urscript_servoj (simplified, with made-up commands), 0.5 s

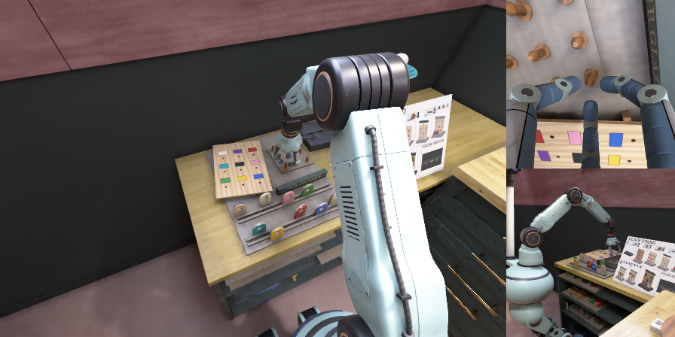R joints 15 38 87 -2 43 -147, 545 -169 73, 7 -8 -99, -69 72 -10, 26, tips 0 -21 146, 18 11 146, -18 11 146. Torso joints 270. Base. Camera 45 180 697, 61 -25 -75, -38 -92 0
servoj([0.2651, 0.6627, 1.5136, -0.0367, 0.7437, -2.5708])
rq_move(208)
set_thumb([0.000, -0.021, 0.146])
set_index([0.018, 0.011, 0.146])
set_middle([-0.018, 0.011, 0.146])
set_torso([0.270])
set_base([0.000, 0.000, 0.0000])

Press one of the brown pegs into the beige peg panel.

servoj([0.2674, 0.7167, 1.5123, -0.0279, 0.6888, -2.5778])
rq_move(205)
set_thumb([0.000, -0.022, 0.147])
set_index([0.019, 0.011, 0.147])
set_middle([-0.019, 0.011, 0.147])
